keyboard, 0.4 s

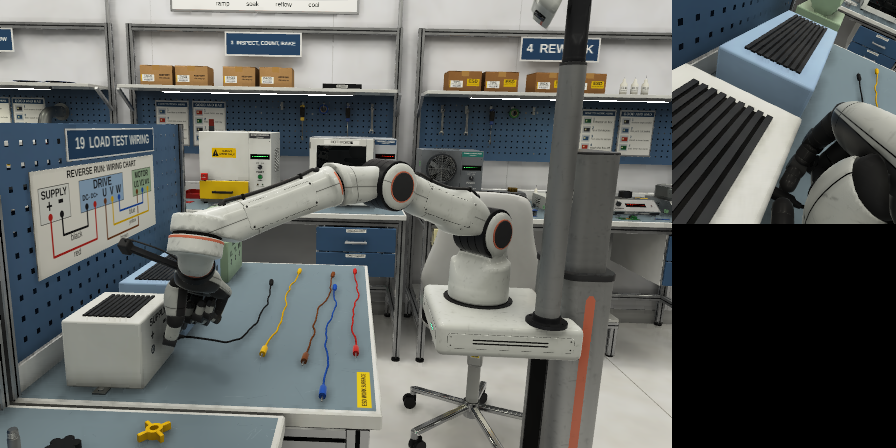R -308 421 941, -26 96 1, 0 -1 100, 0, tips 24 51 154, 26 81 156, 9 64 89, -14 61 79, -32 60 72. Base. Camera 467, 0 19 98, 100 -2 0

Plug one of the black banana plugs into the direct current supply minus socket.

> z8 thumb 1 -5 1 index 0 5 1 middle 0 -3 13 ring 0 -3 8 little 1 -6 8
